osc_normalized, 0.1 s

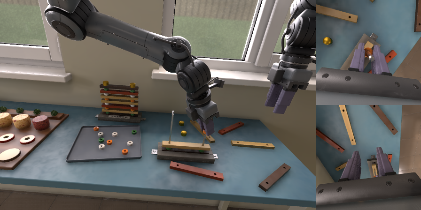R 276 -248 224, 0 0 -100, -100 0 0, 36. L 277 -59 121, 18 -39 -90, -91 -43 0, 20. Base. Camera -188 110 429, 89 0 -45, 4 -100 6

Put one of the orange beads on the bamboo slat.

[0.000, 0.000, 0.000, 0.000, 0.000, 0.000, 0.24, 0.000, -0.001, -0.085, 0.000, 0.000, 0.000, 0.99, 0.000, 0.000, 0.000]
